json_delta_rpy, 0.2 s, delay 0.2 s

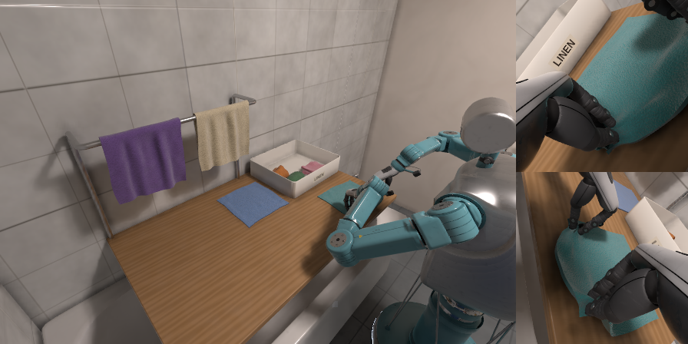R 435 -77 52, -5 2 -100, 71 70 -2, 2, tips 15 34 126, 22 51 126, 4 51 127. L 467 85 20, 2 -1 -100, -95 31 -2, 3, tips 15 -34 126, 21 -52 126, 5 -52 127. Base. Camera 24 975 762, 67 -53 -51, -63 -78 -1

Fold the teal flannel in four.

{"right": {"position": {"x": 0.8, "y": 0.1, "z": -0.2}, "rotation": {"roll": -0.1, "pitch": 0.4, "yaw": 0.0}, "grip": 0.00}, "left": {"position": {"x": -12.4, "y": -0.1, "z": 11.2}, "rotation": {"roll": 0.1, "pitch": 1.0, "yaw": 0.0}, "grip": 0.00}}
